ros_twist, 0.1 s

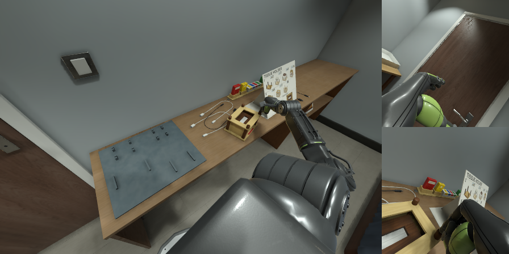R 297 -784 130, 30 -20 -93, 59 -73 35, 0, tips 21 44 80, 17 47 124, 6 43 74, -10 40 67, -22 38 60. L 253 437 388, 90 -44 0, -42 -85 -33, 96, tips 15 12 123, 21 -106 124, 4 -106 125, -13 -107 122, -28 -104 102. Base. Head -40 45. Camera 79 -52 633, 54 -45 -71, -64 -77 0

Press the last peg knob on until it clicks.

right_twist: {linear: {x: -0.001, y: 0.002, z: -0.024}, angular: {x: 0.00, y: 0.00, z: 0.00}}
right_gripper: {position: 0.000}
right_thumb: {thumb_x: 0.000, thumb_y: 0.000, thumb_z: 0.000}
right_index: {index_x: 0.000, index_y: 0.000, index_z: 0.000}
right_middle: {middle_x: 0.000, middle_y: 0.000, middle_z: 0.000}
right_ring: {ring_x: 0.000, ring_y: 0.000, ring_z: 0.000}
right_little: {little_x: 0.000, little_y: 0.000, little_z: 0.000}
left_twist: {linear: {x: 0.000, y: 0.000, z: 0.000}, angular: {x: 0.00, y: 0.00, z: 0.00}}
left_gripper: {position: 0.096}
left_thumb: {thumb_x: 0.000, thumb_y: 0.000, thumb_z: 0.000}
left_index: {index_x: 0.000, index_y: 0.000, index_z: 0.000}
left_middle: {middle_x: 0.000, middle_y: 0.000, middle_z: 0.000}
left_ring: {ring_x: 0.000, ring_y: 0.000, ring_z: 0.000}
left_little: {little_x: 0.000, little_y: 0.000, little_z: 0.000}
cmd_vel: {linear: {x: 0.000, y: 0.000}, angular: {z: 0.00}}
head: {pan: 0.00, tilt: 0.00}
